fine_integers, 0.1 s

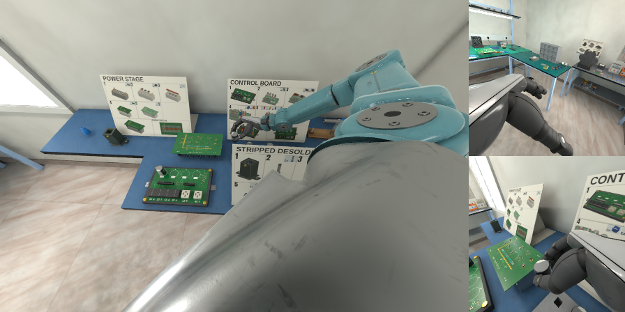R 432 -379 911, 23 72 -65, 95 -30 0, 23, tips 15 27 124, 20 65 125, 4 66 126. L 420 297 1185, 76 11 -64, 14 -99 0, 96, tips 15 12 123, 21 -106 124, 4 -106 125. Base. Head -44 56. Camera 90 -49 1448, 40 -38 -83, -69 -72 0
43152,-37945,91116,-19987,-14631,-9171,2315,1506,2700,12401,2049,6471,12526,370,6559,12553,42043,29675,118471,-27875,-2032,-12980,9600,1516,1196,12310,2121,-10563,12425,408,-10617,12530,0,0,0,-7620,9794

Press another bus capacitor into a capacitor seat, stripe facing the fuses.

42351,-39647,88001,-20413,-13361,-10202,773,1603,4924,11697,2002,5079,12098,425,5647,12238,42055,29683,118465,-27865,-2038,-12980,9600,1513,1192,12311,2123,-10561,12426,408,-10614,12531,-7,-2,-1,-7615,9792
